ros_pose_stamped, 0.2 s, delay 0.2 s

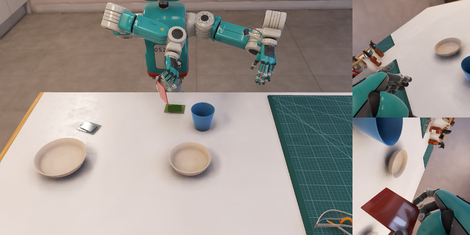R 419 16 954, 42 -64 -64, 83 55 0, 27, tips 11 6 73, 10 57 73, 4 29 41, -6 27 38, -14 27 34. L 380 301 977, 3 -34 -94, -100 -9 0, 63, tips 10 8 81, 14 -69 82, 3 -70 83, -8 -70 80, -19 -69 68. Camera 1207 111 1501, -76 -5 -65, -4 100 -3
right_pose: {position: {x: 0.4190, y: 0.0157, z: 0.9540}, orientation: {x: 0.428, y: 0.798, z: -0.201, w: 0.373}}
right_gripper: {position: 0.0270}
right_thumb: {thumb_x: 0.0106, thumb_y: 0.0062, thumb_z: 0.0732}
right_index: {index_x: 0.0100, index_y: 0.0570, index_z: 0.0728}
right_middle: {middle_x: 0.0040, middle_y: 0.0290, middle_z: 0.0415}
right_ring: {ring_x: -0.0063, ring_y: 0.0274, ring_z: 0.0376}
right_little: {little_x: -0.0143, little_y: 0.0267, little_z: 0.0343}
left_pose: {position: {x: 0.3804, y: 0.3007, z: 0.9767}, orientation: {x: 0.727, y: -0.664, z: 0.129, w: 0.118}}
left_gripper: {position: 0.0634}
left_thumb: {thumb_x: 0.0100, thumb_y: 0.0076, thumb_z: 0.0813}
left_index: {index_x: 0.0139, index_y: -0.0694, index_z: 0.0821}
left_middle: {middle_x: 0.0026, middle_y: -0.0697, middle_z: 0.0827}
left_ring: {ring_x: -0.0083, ring_y: -0.0702, ring_z: 0.0802}
left_little: {little_x: -0.0186, little_y: -0.0686, little_z: 0.0676}

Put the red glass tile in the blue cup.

right_pose: {position: {x: 0.4208, y: 0.0712, z: 0.9582}, orientation: {x: 0.249, y: 0.872, z: -0.113, w: 0.407}}
right_gripper: {position: 0.0119}
right_thumb: {thumb_x: 0.0104, thumb_y: 0.0167, thumb_z: 0.0711}
right_index: {index_x: 0.0115, index_y: 0.0438, index_z: 0.0696}
right_middle: {middle_x: 0.0040, middle_y: 0.0290, middle_z: 0.0423}
right_ring: {ring_x: -0.0063, ring_y: 0.0275, ring_z: 0.0375}
right_little: {little_x: -0.0141, little_y: 0.0267, little_z: 0.0342}
left_pose: {position: {x: 0.3804, y: 0.3008, z: 0.9767}, orientation: {x: 0.727, y: -0.664, z: 0.129, w: 0.118}}
